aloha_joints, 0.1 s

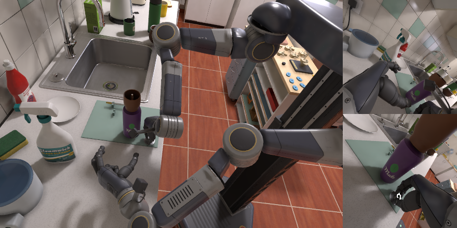R joints 29 78 -114 89 67 -102 164, 430 -224 28, 0 0 -100, -13 -99 0, 6, tips 15 36 124, 24 58 125, 7 57 125, -10 41 57, -21 40 52. L joints -30 69 104 34 -9 -85 -34, 579 -130 140, -49 -84 -24, -86 51 0, 88, tips 15 4 124, 24 -98 125, 7 -98 125, -10 -40 66, -22 -39 60. Torso joints 699. Base. Camera 661 214 720, -39 -56 -73, -89 43 14
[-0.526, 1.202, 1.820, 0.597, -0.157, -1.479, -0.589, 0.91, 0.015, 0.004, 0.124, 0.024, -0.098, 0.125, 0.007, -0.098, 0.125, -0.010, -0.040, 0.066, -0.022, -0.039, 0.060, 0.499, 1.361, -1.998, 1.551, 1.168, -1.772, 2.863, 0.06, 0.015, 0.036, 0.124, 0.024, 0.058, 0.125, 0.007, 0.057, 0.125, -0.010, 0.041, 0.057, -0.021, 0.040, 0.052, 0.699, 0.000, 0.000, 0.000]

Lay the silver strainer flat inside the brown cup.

[-0.546, 1.199, 1.824, 0.609, -0.150, -1.473, -0.592, 0.91, 0.015, 0.004, 0.124, 0.024, -0.098, 0.125, 0.007, -0.098, 0.125, -0.010, -0.040, 0.066, -0.021, -0.039, 0.059, 0.517, 1.382, -1.980, 1.607, 1.154, -1.795, 2.836, 0.00, 0.016, 0.045, 0.121, 0.023, 0.054, 0.124, 0.006, 0.051, 0.122, -0.010, 0.041, 0.057, -0.021, 0.041, 0.051, 0.699, 0.000, 0.000, 0.000]
